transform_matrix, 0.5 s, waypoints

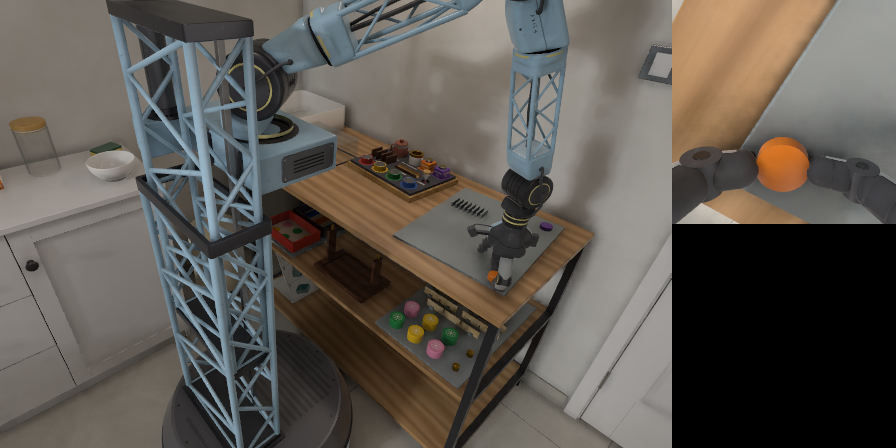R 491 -422 796, 1 0 -100, 83 56 1, 32, tips 0 -30 157, 30 116 164, 0 26 159, -30 118 163. Base. Camera -413 -721 1499, 59 59 -55, 73 -68 5
matrix: -0.560 0.829 0.010 0.491 0.829 0.560 -0.001 -0.422 -0.007 0.007 -1.000 0.796; gripper: 0.032; thumb: 0.000 -0.030 0.157; index: 0.030 0.116 0.164; middle: 0.000 0.026 0.159; ring: -0.030 0.118 0.163
base: 0.000 0.000 0.000

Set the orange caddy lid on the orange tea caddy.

matrix: -0.728 0.685 0.011 0.531 0.685 0.728 -0.002 -0.370 -0.009 0.006 -1.000 0.891; gripper: 0.017; thumb: 0.000 -0.025 0.156; index: 0.030 0.105 0.172; middle: 0.000 0.018 0.157; ring: -0.030 0.106 0.171
base: 0.000 0.000 0.001
